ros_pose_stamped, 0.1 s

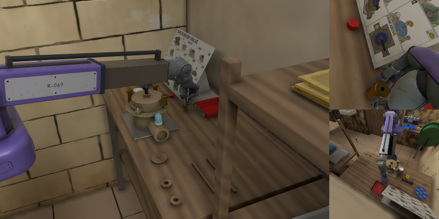R 836 135 44, -8 -5 -100, 84 53 -9, 21, tips 15 29 122, 24 65 123, 6 65 123, -8 30 76, -18 32 68. Base. Camera 89 -831 694, 48 73 -49, 83 -56 -4
pose: {position: {x: 0.8362, y: 0.1352, z: 0.0435}, orientation: {x: -0.484, y: -0.874, z: 0.039, w: 0.023}}
gripper: {position: 0.0210}
thumb: {thumb_x: 0.0154, thumb_y: 0.0290, thumb_z: 0.1217}
index: {index_x: 0.0239, index_y: 0.0652, index_z: 0.1232}
middle: {middle_x: 0.0060, middle_y: 0.0647, middle_z: 0.1226}
ring: {ring_x: -0.0083, ring_y: 0.0304, ring_z: 0.0760}
little: {little_x: -0.0178, little_y: 0.0317, little_z: 0.0684}
base: {forward: 0.0000, left: 0.0000, turn_left: 0.000}

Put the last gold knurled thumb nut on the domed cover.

pose: {position: {x: 0.8360, y: 0.1351, z: 0.0471}, orientation: {x: -0.484, y: -0.874, z: 0.039, w: 0.023}}
gripper: {position: 0.0060}
thumb: {thumb_x: 0.0164, thumb_y: 0.0380, thumb_z: 0.1187}
index: {index_x: 0.0229, index_y: 0.0592, index_z: 0.1212}
middle: {middle_x: 0.0060, middle_y: 0.0597, middle_z: 0.1206}
ring: {ring_x: -0.0083, ring_y: 0.0294, ring_z: 0.0720}
little: {little_x: -0.0158, little_y: 0.0306, little_z: 0.0644}
